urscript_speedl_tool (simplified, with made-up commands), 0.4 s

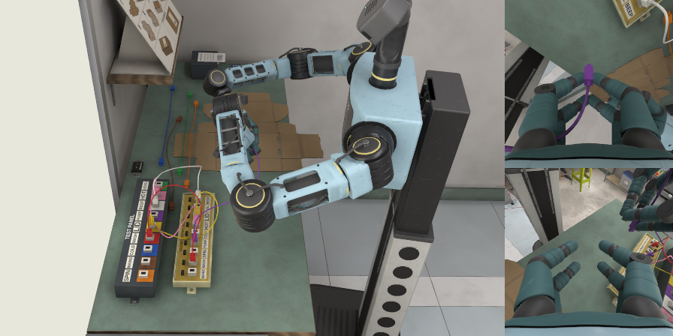R 19 988 1299, 47 56 -68, -71 -22 -67, 28, tips 19 -22 131, 19 22 131, -19 21 131, -19 -21 131. L 15 959 1200, 22 93 28, -76 -1 65, 5, tips 19 10 129, 19 -11 130, -19 -5 128, -19 5 128. Base. Camera 1173, 2 64 77, 100 -4 0

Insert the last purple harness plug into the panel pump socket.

right: speedl(in_tool([-0.012, -0.113, -0.056, 0.35, -0.90, -0.68]), a=5)
right: rq_move(192)
right: set_thumb([0.000, 0.000, 0.000])
right: set_index([0.000, 0.000, 0.000])
right: set_middle([0.000, 0.000, 0.000])
right: set_ring([0.000, 0.000, 0.000])
left: speedl(in_tool([0.140, 0.127, -0.041, -0.41, 0.30, -1.54]), a=5)
left: rq_move(255)
left: set_thumb([0.000, 0.000, 0.000])
left: set_index([0.000, 0.000, 0.000])
left: set_middle([0.000, 0.000, 0.000])
left: set_ring([0.000, 0.000, 0.000])
set_base([0.000, 0.000, 0.000])
